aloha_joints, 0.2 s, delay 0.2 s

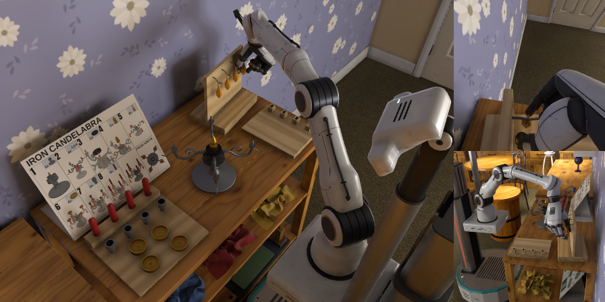R joints 29 40 55 -36 75 67, 745 -397 170, 42 22 -88, -21 -92 -33, 21, tips 21 37 176, 22 96 178, 9 62 105, -14 57 94, -30 55 85. Torso joints 381. Base. Camera -103 727 1154, 44 -53 -72, -76 -65 1
[0.505, 0.701, 0.959, -0.627, 1.317, 1.172, 0.15, 0.021, 0.037, 0.176, 0.022, 0.096, 0.178, 0.009, 0.062, 0.105, -0.014, 0.057, 0.094, -0.030, 0.055, 0.085, 0.381, 0.000, 0.000, 0.000]

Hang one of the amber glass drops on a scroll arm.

[0.505, 0.700, 0.960, -0.627, 1.316, 1.173, 0.08, 0.021, 0.042, 0.176, 0.022, 0.088, 0.178, 0.009, 0.062, 0.105, -0.013, 0.057, 0.093, -0.029, 0.055, 0.084, 0.381, 0.000, 0.000, 0.000]
